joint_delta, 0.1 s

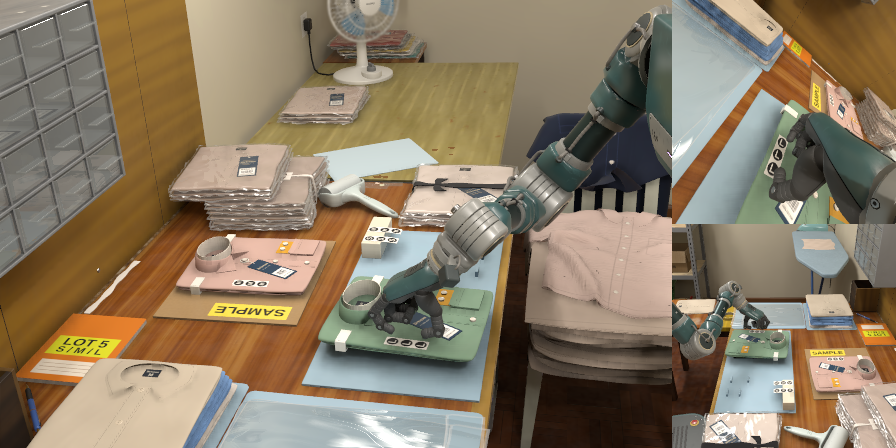R joints 31 13 -61 105 -3 -99 73, 481 41 54, 0 0 -100, 97 -26 0, 27, tips 16 18 107, 16 76 108, 6 43 74, -10 40 66, -21 39 59. Torso joints 732. Base. Camera 464 1166 796, 9 -90 -43, -100 -7 -7

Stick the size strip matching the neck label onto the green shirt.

R526496512557526445466499t500500500i500501500m500500499r500500500l500500499 B500500500
